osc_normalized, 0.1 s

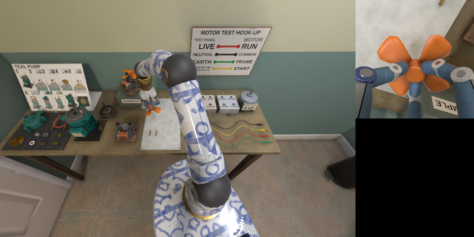R 596 73 914, 1 -1 -100, 45 89 0, 22, tips 0 -18 145, 16 9 145, -17 10 146. Camera 9 125 1549, 56 -21 -80, -36 -93 0

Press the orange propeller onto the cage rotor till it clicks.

[-0.050, 0.133, 0.032, -0.001, 0.003, 0.049, 0.89, 0.000, -0.013, 0.013, 0.013, 0.006, 0.019, -0.019, 0.013, 0.019]
